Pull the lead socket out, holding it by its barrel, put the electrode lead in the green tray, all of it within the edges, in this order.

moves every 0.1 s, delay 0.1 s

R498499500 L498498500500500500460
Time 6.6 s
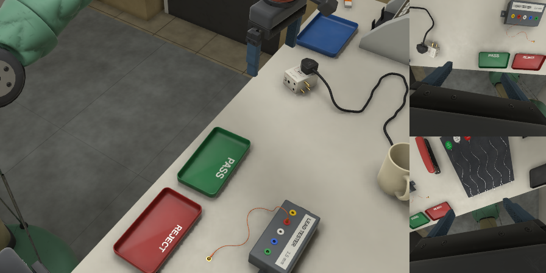C549 R443634288500600500432500427110e337600223 L529639421500600500432500427110e463609526

L498500497500500500460
L499504491500500500460
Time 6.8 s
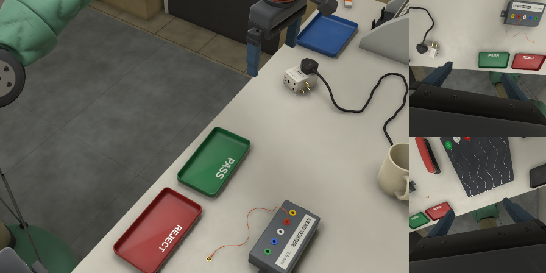C549 R443634288500600500432500427110e337600223 L529639420500600500432500427093e464609526

L501511481500501500460
L503517470500501500460
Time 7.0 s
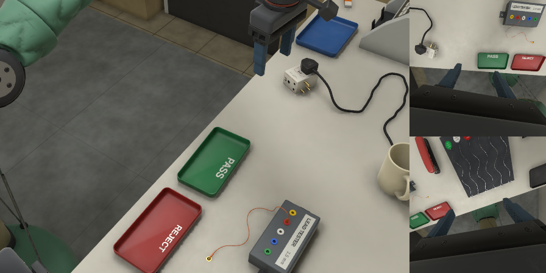C549 R443634288500600500432500427110e337600223 L529641418500600500431500427061e464608525

L504522462500501500477e514469469
L504524458e515465464
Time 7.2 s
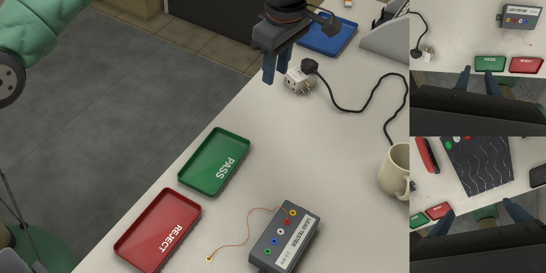C549 R443634288500600500432500427110e337600223 L531645411499600500431500428031e467605521

L504524456499501499500e518471461
L504526455499502499500
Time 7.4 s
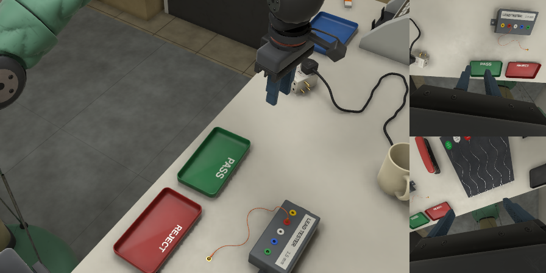C549 R443634288500600500432500427110e337600223 L532651402499600501431500428031e469597515

L504527455
L505527454499502500500
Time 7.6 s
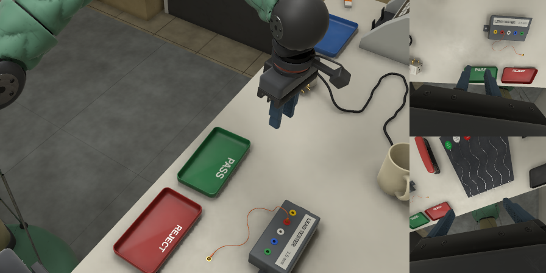C549 R443634288500600500432500427110e337600223 L533657393500600501429500429031e473592507

L505528454499502500500
L504529457499502499500
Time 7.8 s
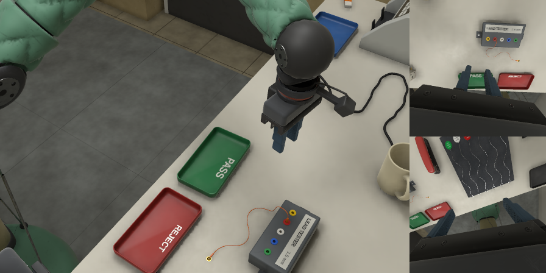C549 R443634288500600500432500427110e337600223 L535663383499600501429500430031e477588498

L503529462
L503528470499501499500
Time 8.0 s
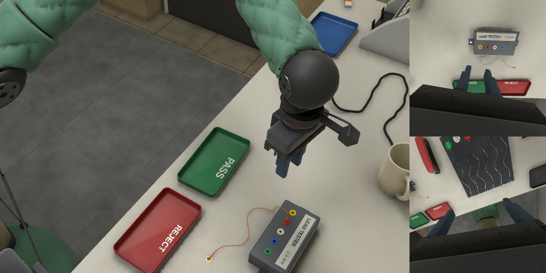C549 R443634288500600500432500427110e337600223 L536669374500600501428500431031e482586488

L502526477499501500500
L501523485499501500500
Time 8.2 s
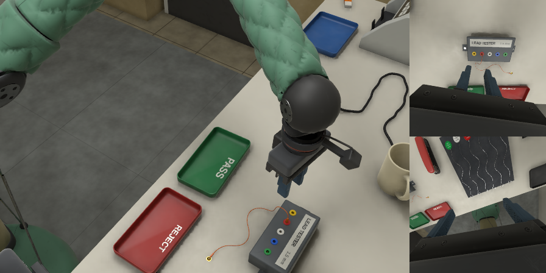C549 R443634288500600500432500427110e337600223 L537677367500600501427500432031e486585478

L500518492
L499512497500501499500
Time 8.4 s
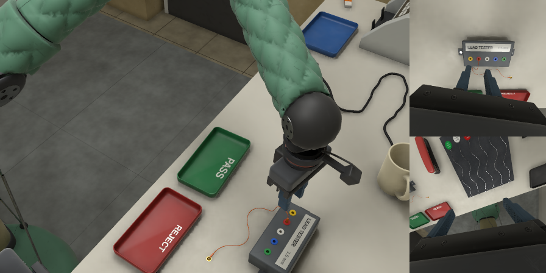C549 R443634288500600500432500427110e337600223 L537682365500600500427500432031e488586476

L499506499
hold
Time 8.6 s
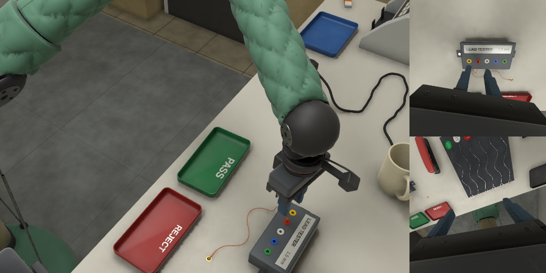C549 R443634288500600500432500427110e337600223 L537684365500600501426500433031e488586475

hold
hold
hold
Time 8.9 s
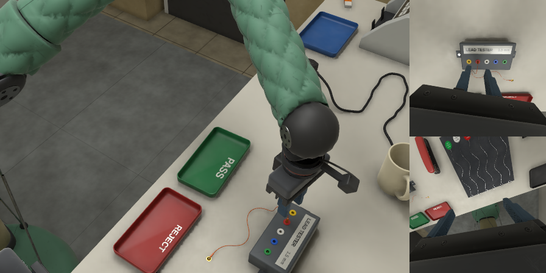C549 R443634288500600500432500427110e337600223 L537684365500600500426500433031e488586475

hold
L497496501
hold
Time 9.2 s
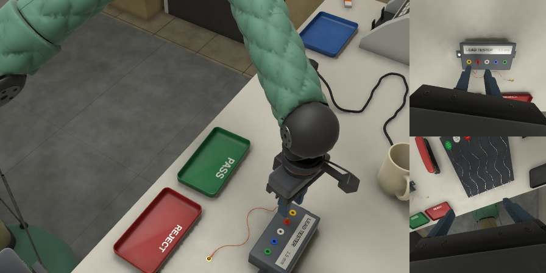C549 R443634288500600500432500427110e337600223 L537684365500600500426500432031e488586475

hold
hold
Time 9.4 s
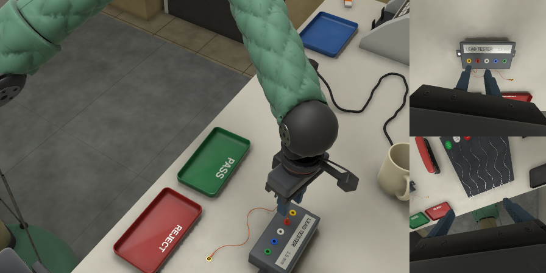C549 R443634288500600500432500427110e337600223 L537683365500600500426500432031e488586476

L499504500500500500490
L500510499
L500517499
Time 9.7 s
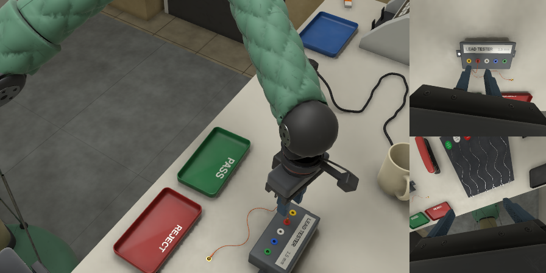C549 R443634288500600500432500427110e337600223 L537684365500600500426500432031e488586475

L499520499
L499520500
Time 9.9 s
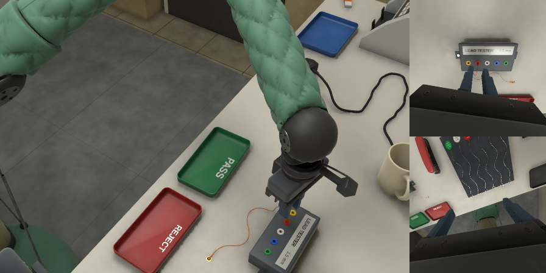C549 R443634288500600500432500427110e337600223 L537687365500600500426500432021e489587474

L499514500
L499509500
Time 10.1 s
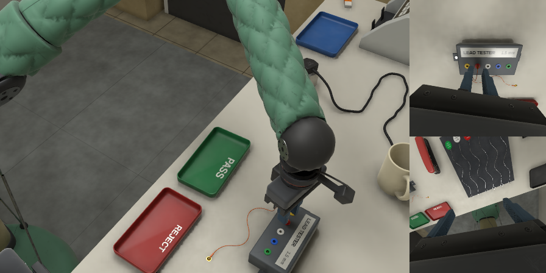C549 R443634288500600500432500427110e337600223 L537693365500600500426500432021e491589473

L498505500
hold
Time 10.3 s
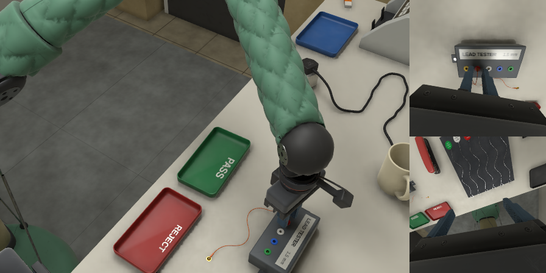C549 R443634288500600500432500427110e337600223 L537695365500600500426500432021e491590473

L499499500
L499498500500500500480
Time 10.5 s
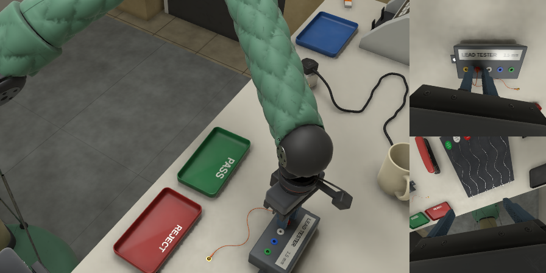C549 R443634288500600500432500427110e337600223 L537695365500600500426500432021e492590473

hold
hold
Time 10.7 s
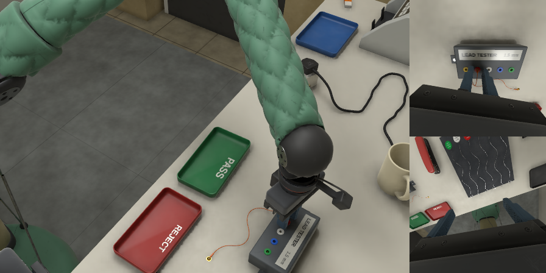C549 R443634288500600500432500427110e337600223 L537696365500600500426500432017e492590472

hold
hold
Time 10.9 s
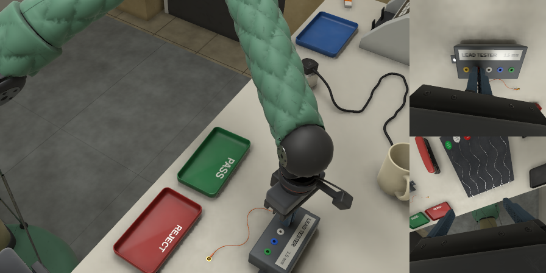C549 R443634288500600500432500427110e337600223 L537695365500600501426500432004e492590472

hold
L498495500
L498492500
L498486500
L498481500
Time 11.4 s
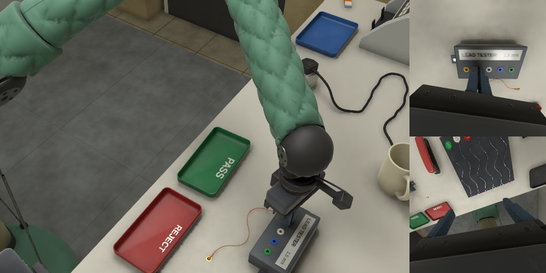C549 R443634288499600500432500427110e337600223 L537695365500600501426500432004e491589473

L498481501
L499486501
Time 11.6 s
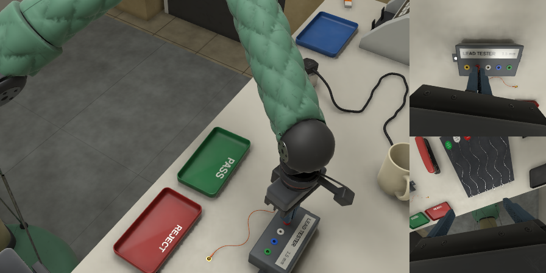C549 R443634288500600500432500427110e336600223 L537691365500600500426500433004e490589474

L500492500
hold
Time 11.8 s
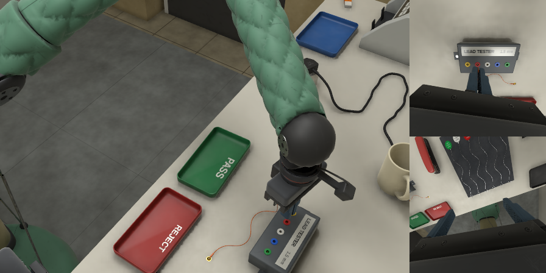C549 R443634288500600500432500427110e337600223 L537689365500600500426500432004e490588474

hold
hold
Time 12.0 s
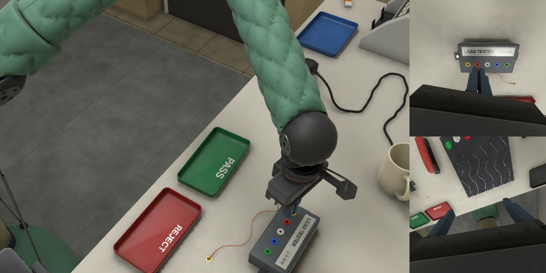C549 R443634288500600500432500427110e337600223 L537688365500600500426500432004e490588474

R498498500
hold
L498498500
hold
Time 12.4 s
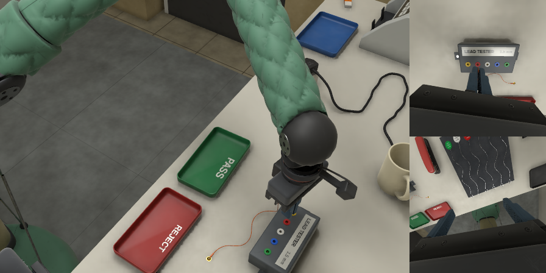C549 R443634288500600500432500427110e337600223 L537688365500600500426500432004e490588474

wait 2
L491490496
L482482492
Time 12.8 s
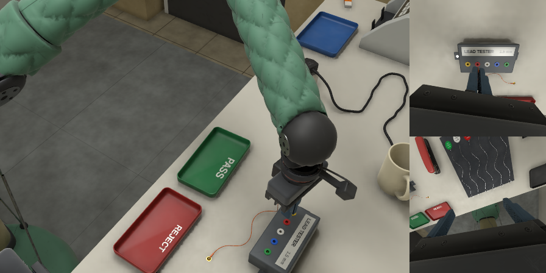C549 R443634288500600500432500427110e337600223 L537688365500600500426500432004e490588474

L473473487
L466468485
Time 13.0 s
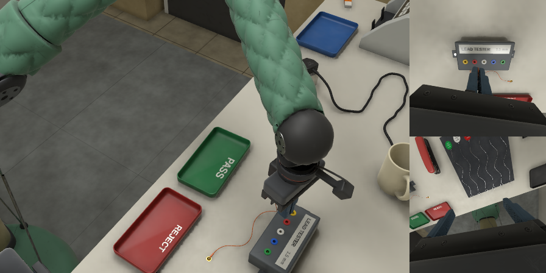C549 R443634288499600500432500427110e337600223 L534685363500600500426500432004e489586474

L464465484
L464465484
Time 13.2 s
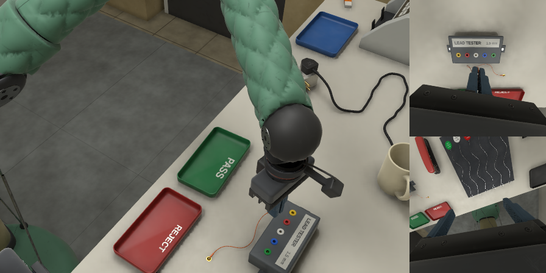C549 R443634288500600500432500427110e337600223 L527679360500600500426501432004e486582473

L464464483
L464465483
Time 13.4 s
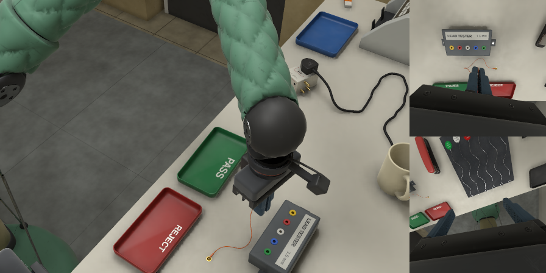C549 R443634288500600500432500427110e337600223 L518670356500600500426501432004e483576471

L467463485
L470461487
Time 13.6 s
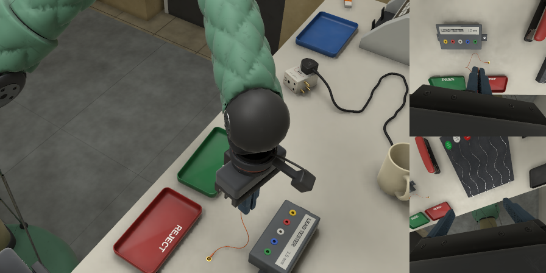C549 R443634288500600500432500427110e337600223 L513665353500600500426501432004e481574471

L475456489
L480454491
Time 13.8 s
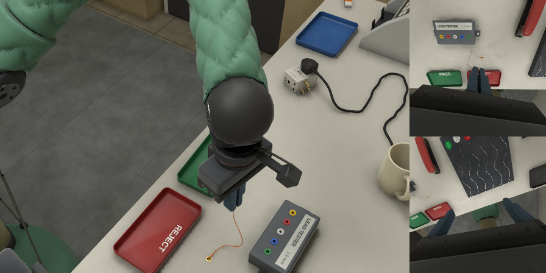C549 R443634288500600500432500427110e337600223 L507657350500600500426501433004e478570470

L486452494e495493496
L491453498e502502500
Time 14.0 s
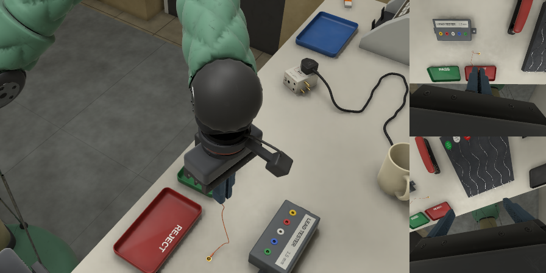C549 R443634288500600500432500427110e337600223 L502645348500600500426500432004e475565470

L495453508e500503507
L496453517
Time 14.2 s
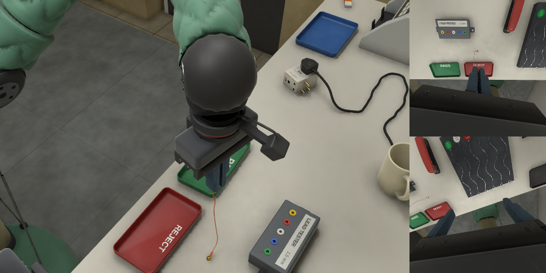C549 R443634288500600500432500427110e337600223 L501635348500600500426500432004e474566472

L495456524
L494461527
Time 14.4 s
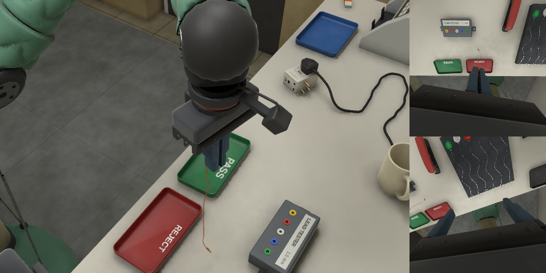C549 R443634288499600500432500427110e337600223 L500628351500600500426500432004e473566475

L493469532
R499499500 L493477537e489505527
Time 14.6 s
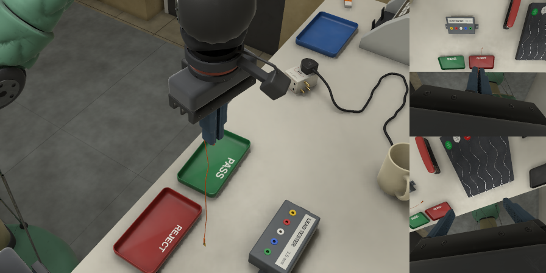C549 R443634288500600500432500427110e337600223 L499620356500600500426500433004e470566480

L493484543e488509532
L492490545
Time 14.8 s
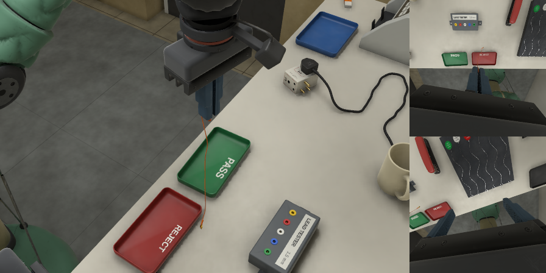C549 R443634288500600500432500427110e337600223 L498614366500600500426500433004e466569491

L492498544
L492504541
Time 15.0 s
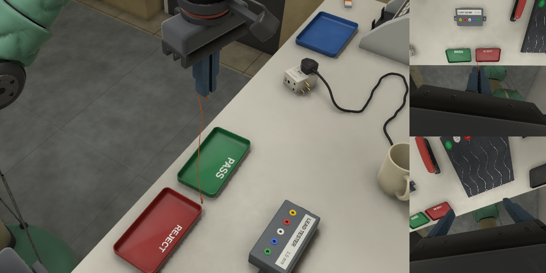C549 R443634288500600500432500427110e337600223 L497613373500600500426500433004e465571495

L493511534
L494517529
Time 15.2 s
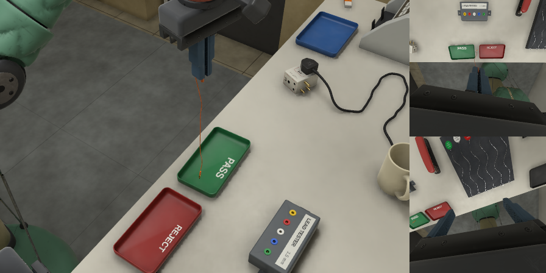C549 R443634288500600500432500427110e337600223 L495615384500600500426500433004e464580506

L495524525
L495528522
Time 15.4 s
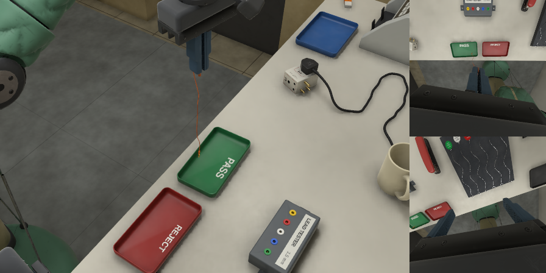C549 R443634288500600500432500427110e337600223 L494618388500600500426500432004e464584509

L496519513
L497506504500500500500
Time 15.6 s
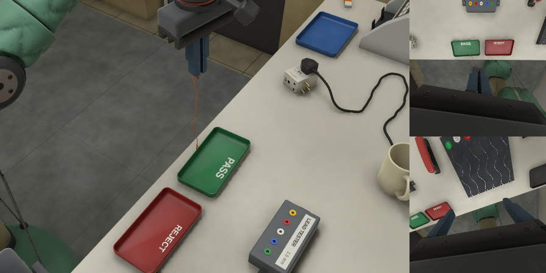C549 R443634288500600500432500427110e337600223 L494624393500600500426500433004e465591514

hold
hold
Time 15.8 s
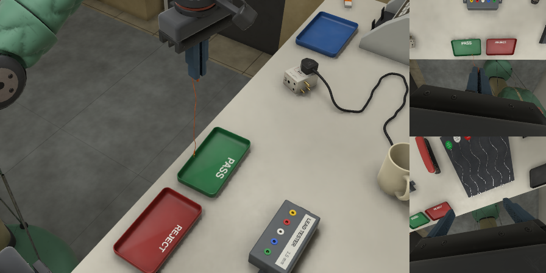C549 R443634288500600500432500427110e337600223 L494626394500600500426500433004e466593515

hold
L499498501
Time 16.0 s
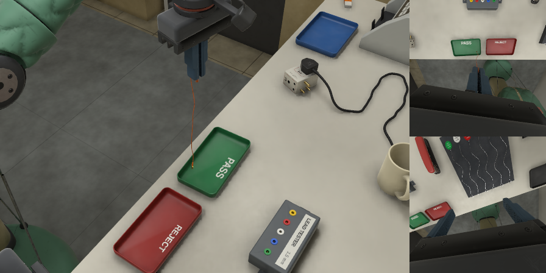C549 R443634288500600500432500427110e337600223 L493626394500600500426500433004e466593515

hold
hold
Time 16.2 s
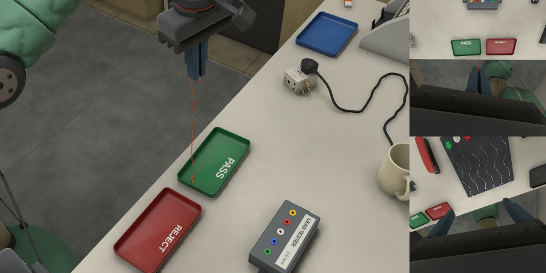C549 R443634288500600500432500427110e337600223 L493626394500600500426500433004e466593515

hold
L498506504
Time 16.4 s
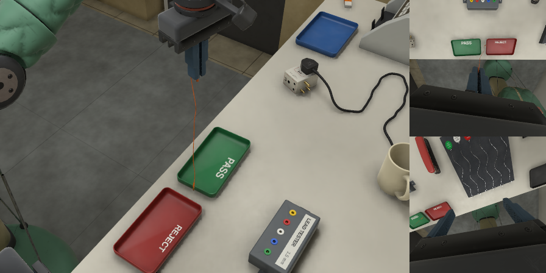C549 R443634288500600500432500427110e337600223 L493626394500600500426500433004e466593515

L499516510
L504525518
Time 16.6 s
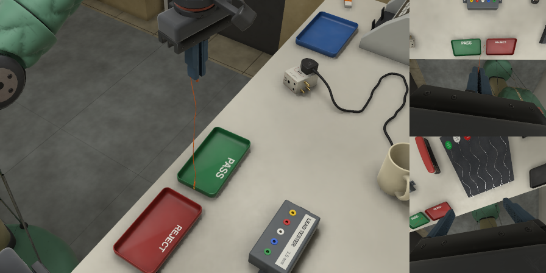C549 R443634288500600500432500427110e337600223 L493627394500600500426500433004e466594516

L509529525e513551516
L512522532e513562518
